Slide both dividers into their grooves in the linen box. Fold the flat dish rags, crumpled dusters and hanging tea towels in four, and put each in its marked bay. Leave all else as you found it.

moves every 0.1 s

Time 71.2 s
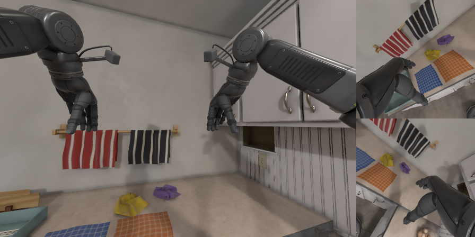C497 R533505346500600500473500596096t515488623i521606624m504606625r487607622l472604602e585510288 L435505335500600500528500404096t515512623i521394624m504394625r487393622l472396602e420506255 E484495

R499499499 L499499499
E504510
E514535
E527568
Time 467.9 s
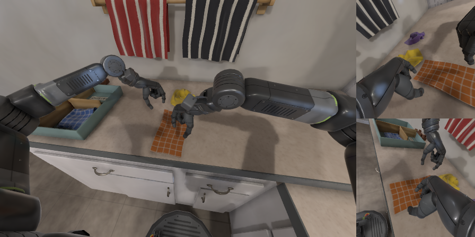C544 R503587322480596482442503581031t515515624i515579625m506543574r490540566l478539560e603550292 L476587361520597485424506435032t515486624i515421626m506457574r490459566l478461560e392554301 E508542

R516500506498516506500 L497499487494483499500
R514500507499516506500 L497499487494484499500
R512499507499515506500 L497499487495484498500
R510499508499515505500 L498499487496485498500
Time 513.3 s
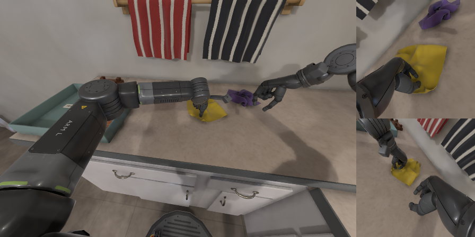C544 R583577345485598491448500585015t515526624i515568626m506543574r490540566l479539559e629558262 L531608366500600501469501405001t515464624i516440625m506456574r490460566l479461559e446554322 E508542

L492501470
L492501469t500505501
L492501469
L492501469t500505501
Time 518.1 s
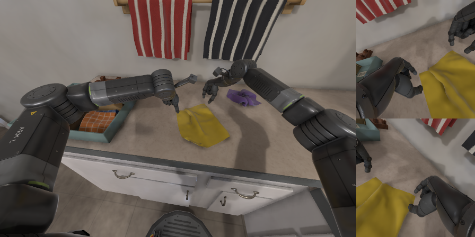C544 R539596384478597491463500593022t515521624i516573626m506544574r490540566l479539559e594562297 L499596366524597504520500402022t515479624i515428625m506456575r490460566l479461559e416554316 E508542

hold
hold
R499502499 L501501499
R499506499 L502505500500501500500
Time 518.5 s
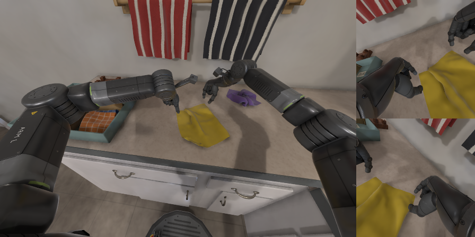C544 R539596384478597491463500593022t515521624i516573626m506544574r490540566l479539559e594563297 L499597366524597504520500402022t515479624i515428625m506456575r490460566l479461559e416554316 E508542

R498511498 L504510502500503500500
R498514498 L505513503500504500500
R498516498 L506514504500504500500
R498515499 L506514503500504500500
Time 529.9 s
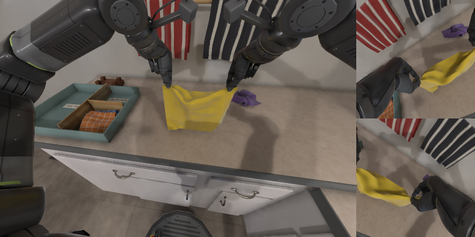C544 R542550334486599501514501599000t518541622i519556624m507545563r490543556l478542551e612534281 L493551341513599497485499401000t515461623i517448624m507455563r490457556l478458551e410532309 E508542

hold
hold
hold
hold
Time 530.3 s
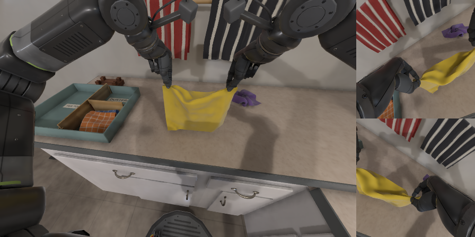C544 R542550334486599501514501599000t518541622i519556624m507545563r490543556l478542551e612534281 L493551341513599497486499401000t515461623i517448624m507455563r490457556l478458551e410532309 E508542

hold
hold
hold
hold
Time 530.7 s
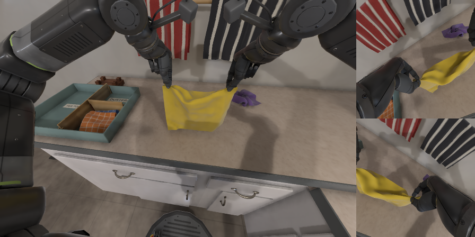C544 R542550334486599501514501599000t518541622i519556624m507545563r490543556l478542551e612534281 L493551341513599497486499401000t515461623i517448624m507455563r490457556l478458551e410532309 E508542

hold
hold
hold
hold
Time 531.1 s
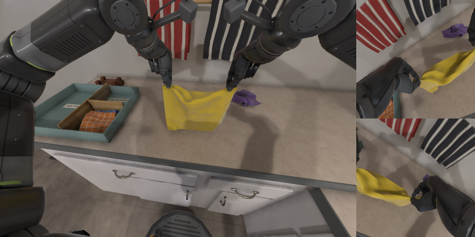C544 R542550334486599501514501599000t518541622i519556624m507545563r490543556l478542551e612534281 L493551341513599497486499401000t515461623i517448624m507455563r490457556l478458551e410532309 E508542

hold
hold
hold
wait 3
R500499498 L500499498
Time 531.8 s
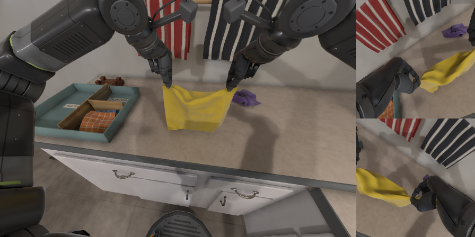C544 R542550334486599501514501599000t518541622i519556624m507545563r490543556l478542551e612534281 L493551341513599497485499401000t515461623i517448624m507455563r490457556l478458551e410532309 E508542

R500498493 L498498494
R499497487499500500500 L496497488499500500500
R499496480497501501500 L494496480497500500500
R498496474496501501500 L493496475496500500500
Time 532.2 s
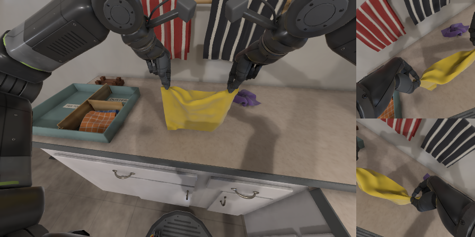C544 R541550330486599499514503599000t518541622i519556624m507545563r490543556l478542551e612534280 L492550337513599496486498401000t515461623i517448624m507455563r490457556l478458551e408532308 E508542

R499497470495500501500 L493497471495500501500
R498498468494500501500e504494493 L493498470494500501500
R498498468493500501500e505487488 L493499469493500501500
R497498467493500501500e505485487 L493499468493500501500e494494494
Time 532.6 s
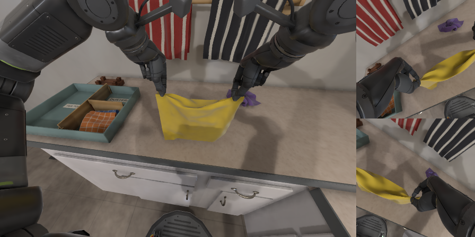C544 R541549319485598492515510598000t518541622i519556624m507545563r490543556l478542551e614531277 L489550326512599488486490402000t515461623i517448624m507455563r490457556l478458551e406530306 E508542

R496500466492500501500e504489490 L493499466492500501500e495493494
R496501464490500501500e503489490 L493501465490500502500t502481493i503516493e494489491
R496503464489499501500e504488488 L494503465489500502500e493488490
R496504466489500502500e504491489 L494505466489500502500e494490491
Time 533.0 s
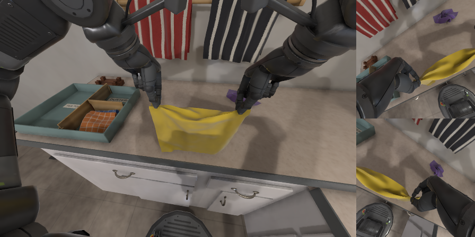C544 R539550305483597480514522596000t518541622i519556624m507545563r490543556l478542551e616526272 L486550313511597477486478403000t515461624i517448624m507455563r490457556l478458551e404527303 E508542

R496506471492500501500 L495506470492500501500i503517492
R497509475494500501500 L496509475494500501500t502480492
R497514480 L497514480
R498520484 L498520484
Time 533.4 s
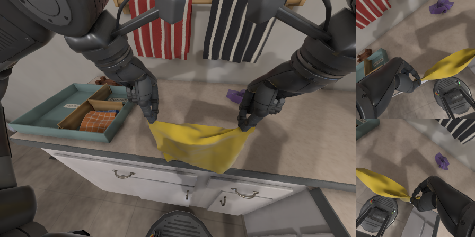C544 R538553296482595473514530594000t518541622i519556624m507545563r490543556l478542551e617526270 L485553303510595469487471405000t517461624i519448624m507455563r490457556l478458551e402526302 E508542

R498526488 L498526488
R499529491 L498528491
R499526495 L499526494
R500520497 L500521497
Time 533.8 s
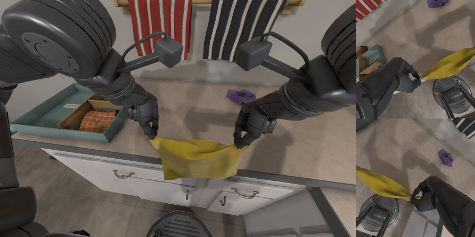C544 R538564291482594472514530594000t518541622i519556624m507545563r490543556l478542551e619530271 L484564299509595469487470405000t517461624i519448624m507455563r490457556l478458551e400530302 E508542

R500512499 L500512499
hold
hold
hold
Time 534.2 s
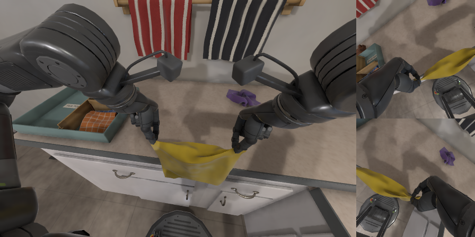C544 R538567291482594472514530594000t518541622i519556624m507545563r490543556l478542551e620532271 L484567298509594469487470406000t517461624i519447624m507455563r490457556l478458551e400531303 E508542

hold
hold
hold
R499499500
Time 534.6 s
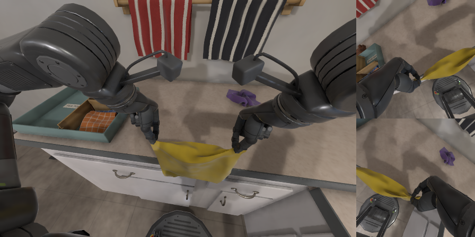C544 R538567291482594472514530594000t518541622i519556624m507545563r490543556l478542551e620532271 L484567298509594469487470406000t517461624i519447624m507455563r490457556l478458551e400531303 E508542

hold
hold
hold
hold
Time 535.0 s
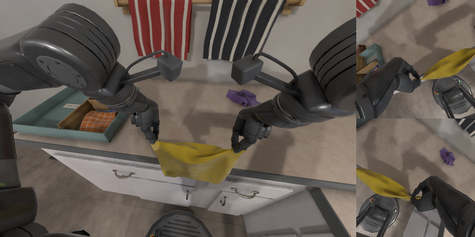C544 R537567291482594472514530594000t518541622i519556624m507545563r490543556l478542551e619532271 L484567298509594469487470406000t517461624i519447624m507455563r490457556l478458551e400531303 E508542

hold
hold
hold
hold
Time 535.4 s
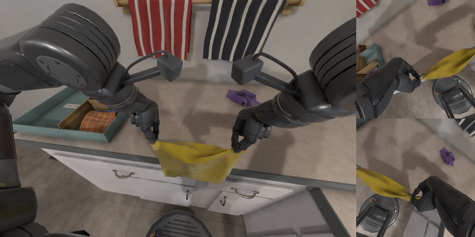C544 R537567291482594472514530594000t518541622i519556624m507545563r490543556l478542551e619532271 L484567298509594469487470406000t517461624i519447624m507455563r490457556l478458551e400531303 E508542

hold
hold
hold
hold
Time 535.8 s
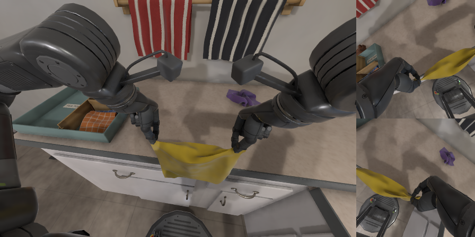C544 R537567291482594472514530594000t518541622i519556624m507545563r490543556l478542551e619532271 L484567298509594469487470406000t517461624i519447624m507455563r490457556l478458551e400531303 E508542

hold
hold
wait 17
R501501500500502500500 L500501500
R501503500500504500500 L499503500
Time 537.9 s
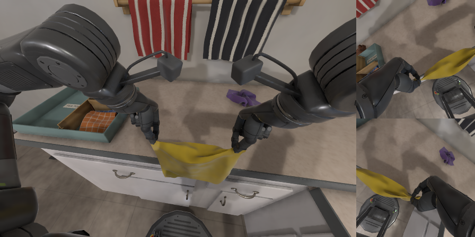C544 R538568291481594473515530594000t518541622i519556624m507545563r490543556l478542551e619532271 L484568299509595469487470406000t517461624i519447624m507455563r490457556l478458551e400532303 E508542

R502506499500508500500 L499506500
R502508499499510500500 L498508500499500500500
R503509498499512500500 L498509500
R503509499500512500500 L498509500
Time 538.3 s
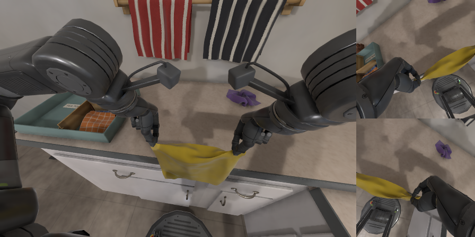C544 R538571291478594474528531591000t518541622i519556624m507545563r490543556l478542551e619532271 L483571299509594468487469406000t517461624i519447624m507455563r490457556l478458551e399533303 E508542

R503509499500512500500 L498509500
R503508499500511500500 L498509500
R502507498500509500500 L498507500
R502505499500507500500 L499505500
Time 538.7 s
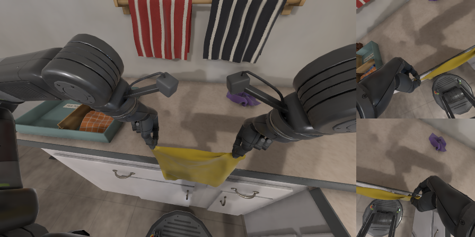C544 R539574291474594478539531587000t518541622i519556624m507545563r490543556l478542551e619532271 L483574299509594468487469406000t517461624i519447624m507455563r490457556l478458551e398536303 E508542

hold
hold
hold
hold
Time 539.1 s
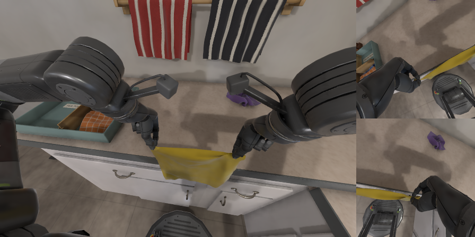C544 R539575291474594478542531585000t518541622i519556624m507545563r490543556l478542551e619532271 L483575299509594468487469406000t517461624i519447624m507455563r490457556l478458551e398536303 E508542

hold
hold
hold
hold
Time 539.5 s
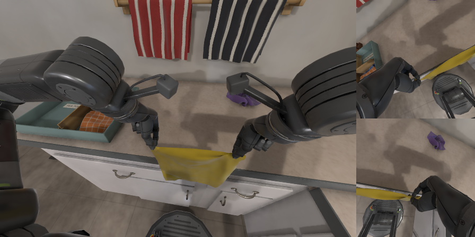C544 R539575291474594478542531585000t518541622i519556624m507545563r490543556l478542551e619532271 L483575299509594468487469406000t517461624i519447624m507455563r490457556l478458551e398536303 E508542

hold
hold
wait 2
R500505500499500500500 L500505500498500500500
R500511501497500501500e501504500 L500511501497500500500
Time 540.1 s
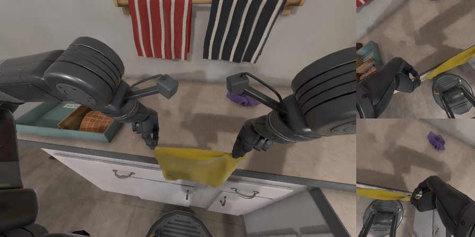C544 R539575291474594478542532585000t518541622i519556624m507545563r490543556l478542551e619532271 L483575299509594467487469406000t517461624i519447624m507455563r490457556l478458551e398536303 E508542

R501518503496500502500 L500518504495500500500
R501522505495500502500 L500521506495501501500
R501526507495500502500 L501525508494500501500
R501526509496500502500 L501526509495500501500
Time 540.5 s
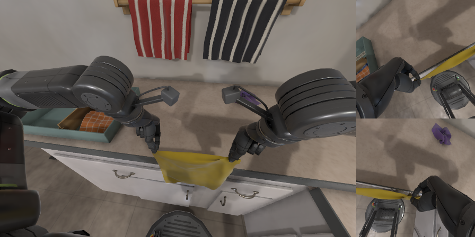C544 R539583292472592472541538583000t518541622i519556624m507545563r490543556l478542551e621537272 L483583301508592461486462409000t517461624i519447624m507455563r490457556l478458551e397542304 E508542

R502527510497500502500 L501527510e499513502
R502527511 L501527511499500500500
R501527513500499500500 L501527513
R501526516501498500500 L501526515
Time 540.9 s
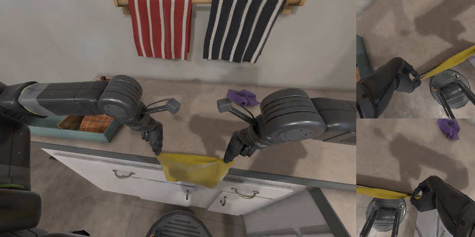C544 R540594297470590469540541582000t518541622i519556624m507545563r490543556l478542551e621544273 L483594305508590458487459410000t517461624i519448624m507455563r490457556l478458551e397548305 E508542

R501522518501496500500 L501522518
R501516520501496500500 L500516520
R500510522501496499500 L500510522502500500500
R499505524502497499500 L499505524503500499500
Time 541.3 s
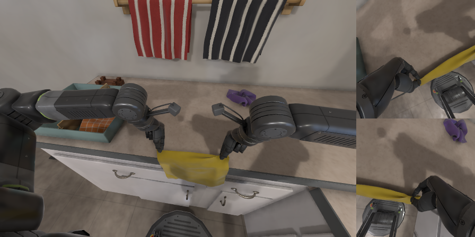C544 R540601304472591468535541584000t518541622i519556624m507545563r490543556l478542551e621549275 L484601313508590458487459410000t517461624i519448624m507455563r490457556l478458551e397552306 E508542

R497502527503497499500 L498503526504500499500
R497501529504496499500e492498509 L497502528504500499500
R496501529504496499500 L497501529504500500500
R497501530504496499500 L497500530503500500500
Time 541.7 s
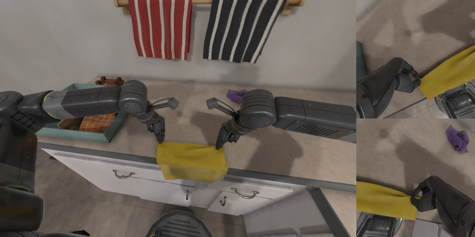C544 R540603316475592470532537587000t518541622i519556624m507545563r490543556l478542551e618549279 L483603324509592462486464408000t517461624i519447624m507455563r490457556l478458551e397554305 E508542

R497501529503496499500 L497500529
R497500529502496499500 L497500529502500499500
R497500528501496500500 L497500528
R496500528500496500500 L497500528e504498503
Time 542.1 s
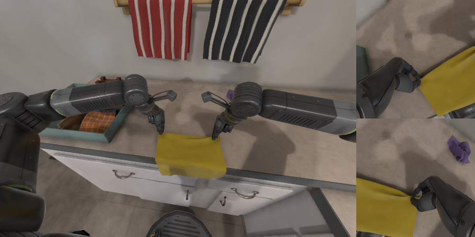C544 R538603327478593471527534590000t518541622i519556624m507545563r490543556l478542551e614550283 L482603336509593464486466407000t517461624i519447624m507455563r490457556l478458551e398555306 E508542

R496499528500496500500 L497500528
R496499528501496500500 L497499528
R497499529501496501500 L497499528
R497500529501496500500e488500510 L497499528
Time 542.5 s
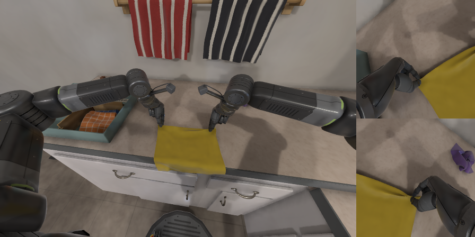C544 R537603339479593470522535591000t518541622i519556624m507545563r490543556l478542551e609551287 L480603347509593464486466407000t517461624i519447624m507455563r490457556l478458551e400554308 E508542

R498500528500497500500e486500511 L498500528
R498500528500497500500e485499511 L499500528
R498501528500497501500 L499501529500500500500
R499502528500497500500 L499502528499500501500
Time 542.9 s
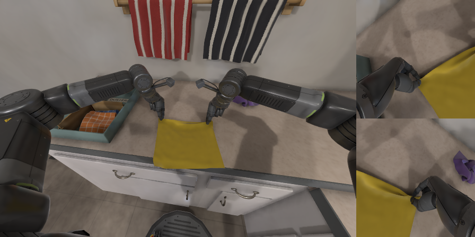C544 R536604350480593468518535592000t518541622i519556624m507545563r490543556l478542551e603551292 L480604358509593464486465407000t517461624i519447624m507455563r490457556l478458551e405555310 E508542

R500503526499497500500 L499503526498499501500
R500503524499497500500 L500503524
R500503520499498501500 L500502519499500500500
R500502514 L500501514
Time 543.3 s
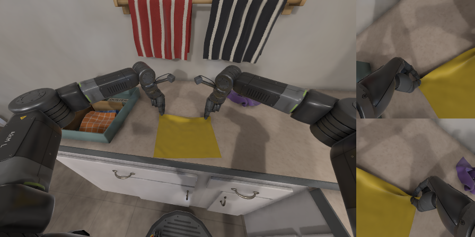C544 R536606359481592465514537592000t518541622i519556624m507545563r490543556l478542551e597553295 L479606368509592462486463408000t517461624i519447624m507455563r490457556l478458551e410556313 E508542

R500500507500500500500 L500500507
R500499502
hold
hold
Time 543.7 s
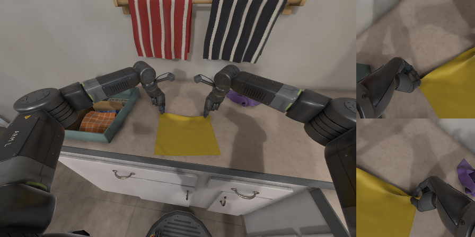C544 R536606362481592465514538592000t518541622i519556624m507545563r490543556l478542551e595554297 L479606370509592462486463408000t517461624i519447624m507455563r490457556l478458551e412556314 E508542

hold
Lt500484494i500514494
Lt500487495i500512495
L500499499499500500500t500488496i500510496m500500501r500500501
Lt500494498i500504498m500502503r500500503l500501501
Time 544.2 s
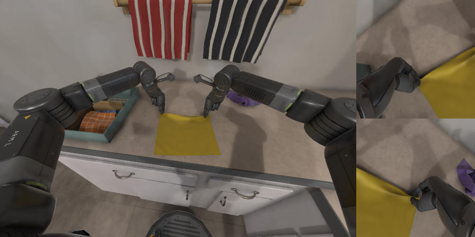C544 R536606362481592465514537592000t518541622i519556624m507545563r490543556l478542551e595554297 L479606370509592462486463408000t516461624i518447624m507455563r490457556l478458551e412556314 E508542

R501499499t499513495i500486494m500500501r500500501l500500501 L501498500t499503500i498495500m500500507r500502508l500501505
Rt498505499i499493498m500499505r500499502 Lt499506501i498493501m500501509r500501506l501502505
R501499500t498493501i498503501m500499509r500498505l501498505 Lt500508501i498491501
Rt498490502i498507502m499500507r500497508l501497508 L500499499t500507501i499493501m500500505r500500502l500500502
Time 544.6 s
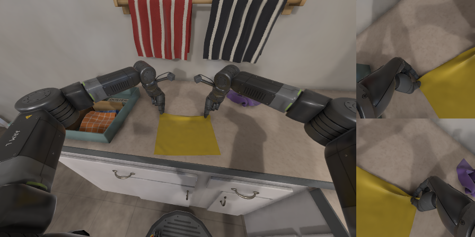C544 R536606362481592465514537592000t516540623i517556624m507544567r490542558l478541552e595554297 L479606370509592461486462409002t515466624i516441625m507457572r490459563l479460556e412556314 E508542

R500498500t499487501i498510501m499500503r500498507 L500499500t500505500i499495500r500500502l500500502
R500498500500499501500t499491501m500500502 Lt500504500i499496500
Rm500500502r500500502 L501499500t500504500i500496500r500500502l500500502
R501499500t500496500i500504500 L501498500500499501500t500505500i500495500r500501501
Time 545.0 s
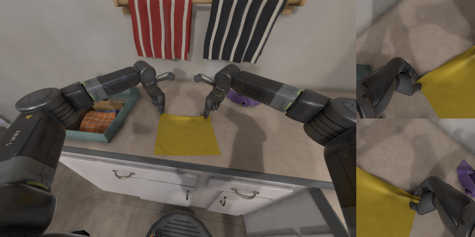C544 R536606362481592465513538592011t515528624i515565625m506544571r490540565l478539559e595554297 L479606371509592461486462409010t515471625i515436625m507456574r490459565l478460558e412556314 E508542

R501499500t500496500i500504500m500500502r500500501 L501498501l500500501
R501498501t500495500i500505500 Lt501505500i500495500r500501501
R501496502t500496500 L500496502501500500500
R501491503502500499500t500497500i500503500 L500491503502500499500t500503500i500497500l501501501
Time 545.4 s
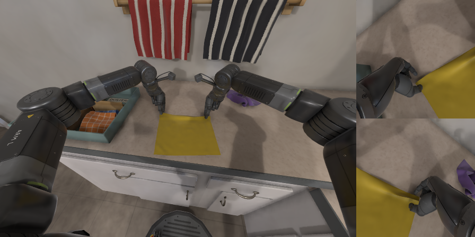C544 R536606363481592465513538592019t515523624i515570625m506544574r490540566l479539559e594554297 L479606371508592461487462408019t515476625i515430625m507456574r490460566l478460559e413556315 E508542

R501483503504500499500 L501483504504500499500
R500474503506500499500 L501475504506500499500e500487500
R501471501507499499500 L501471503507502499500
R502473497507496499500 L501473502507504499500
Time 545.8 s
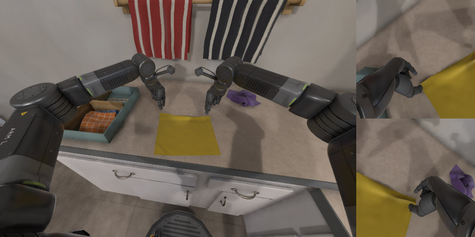C544 R536597365482594471513531594021t515522624i515572625m506544574r490540566l479539559e595550296 L480598374509594467486469406021t515478625i515428625m507456574r490460566l479461560e412552314 E508542

R503479492507492499500e512490492 L502478500507508499500
R503481488507488499500e515492490 L503481499507512500500
R504484483506485499500e517495489 L504483499506515500500
R504485480505483499500e517495488 L504485499506517500500
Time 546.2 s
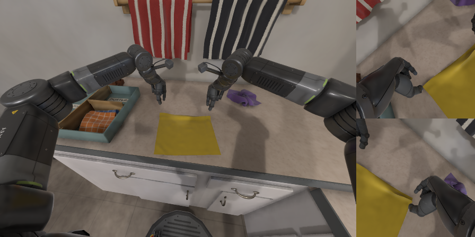C544 R537590361487597478500522598021t515522624i515572625m506544574r490540566l479539559e601546292 L480590374506597475472477407021t515478625i515428625m507456574r490460566l479461560e411550313 E508542

R504490479504483499500e517498488 L503490498505517500500
R503492482504485499500e515500489 L502492498504515500500
R502497486502490499500 L501497498502510500500
R501497493
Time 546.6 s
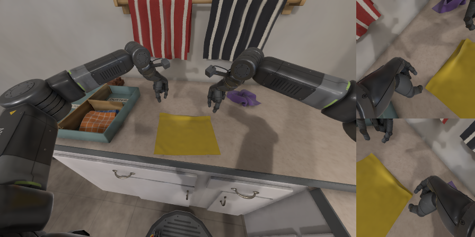C544 R539587355493598481481517597021t515522624i515572625m506544574r490540566l479539559e606546289 L481587374501598479455482413021t515478625i515428625m507456574r490460566l479461560e410550313 E508542

hold
R500499499500500500500
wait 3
R501499498
hold
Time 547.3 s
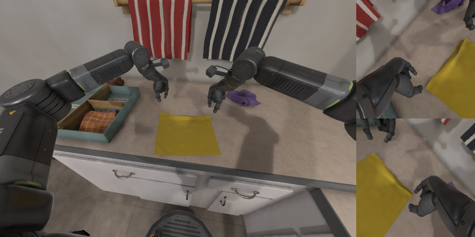C544 R539587354493598481480517596021t515522624i515572625m506544574r490540566l479539559e607546288 L481587374501598479454482413021t515478625i515428625m507456574r490460566l479461560e410550313 E508542

hold
R500499498
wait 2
R500499496501501501500t500499500 L500499492501497499500t500501500i500499500
R501500492502503501500t500497500i499502500 L499500483503493498500t500502500i500498500
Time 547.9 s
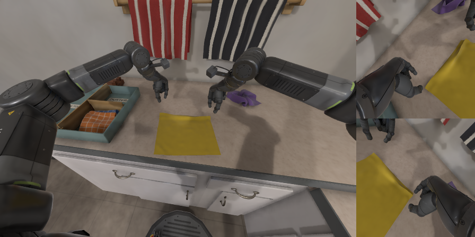C544 R539587353492598482481517597022t515522624i515572625m506544574r490540566l479539559e607546288 L481587373502598480456483412021t515478625i515428625m507456574r490460566l479461560e410550312 E508542

R501501487504505502500 L498501472504488497500t500503500i500497500
R501503483505507502500i500503500 L497503464505484497500
R501506483506507502500t500497500i500503500 L497506462505483497500t500503500i500497500
R500508484505507502500 L498508464505483497500e481500487
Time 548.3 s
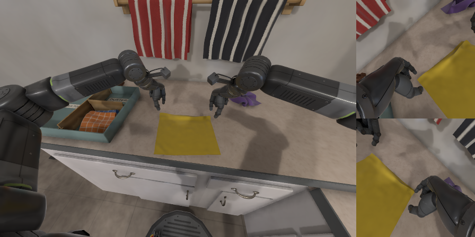C544 R539589348489599489489509599027t515518624i515576625m506544574r490540566l479539559e612547284 L480589361509599488474491404026t515481625i515425625m507456574r490460566l479461560e400551308 E508542

R500510487505506502500t500496500i500503500 L499510468504485497500t500504500i500497500
R500511489504506502500 L500511471504487498500t500502500
R500514491504505501500t500497500i500503500 L500514475503489499500t501503500i500497500
R499516492503504500500 L501516477503491499500
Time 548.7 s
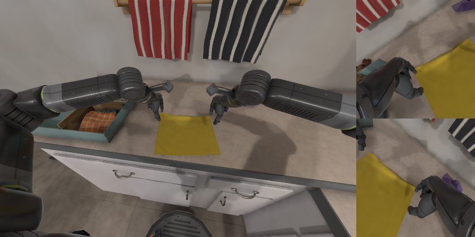C544 R539594345486599496496504600031t514515624i515578625m506544574r490540566l479539559e615550282 L480594350513599495491497400030t515484625i515422625m507456574r490460566l479461560e396552304 E508542

R499522493503503500500 L501522480502492499500t500502500
R498525494502503500500 L501526483502494500500
R498525496502502500500t501500500 L501525487502496500500
R498519498e498507502 L501518491501498500500
